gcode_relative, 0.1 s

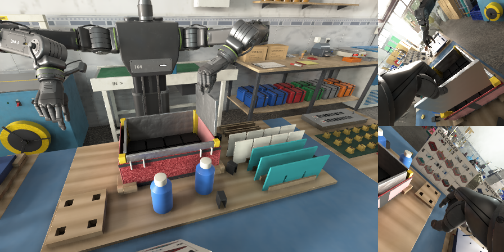R 494 -296 207, 0 0 -100, 100 -1 0, 21, tips 12 16 104, 13 63 105, 5 37 62, -8 34 55, -18 33 50. L 486 136 256, 7 -8 -99, -5 100 -8, 0, tips 12 -33 104, 13 -48 105, 6 -38 53, -8 -35 48, -17 -32 45. Base. Camera 1034 -86 482, -82 25 -52, 28 96 1

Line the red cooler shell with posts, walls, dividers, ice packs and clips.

T1 G91 G1 X0.0 Y0.0 Z0.0 A0.0 B0.0 C0.0 S20.6
T2 G91 G1 X0.8 Y0.2 Z-1.7 A-0.1 B0.6 C0.0 S0.0
